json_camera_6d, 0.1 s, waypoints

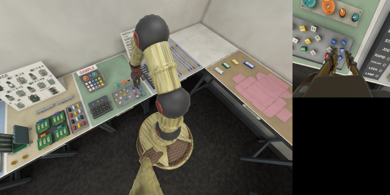R -81 -121 976, -1 45 89, 64 -69 35, 26. Camera 882, 0 -45 -89
{"arm": {"position": [-0.081, -0.121, 0.976], "rotation": [-0.772, -0.568, 0.284, 0.635, -0.687, 0.354], "gripper": 0.026}}

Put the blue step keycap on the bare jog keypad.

{"arm": {"position": [-0.079, -0.116, 0.991], "rotation": [-0.767, -0.577, 0.282, 0.642, -0.683, 0.348], "gripper": 0.026}}
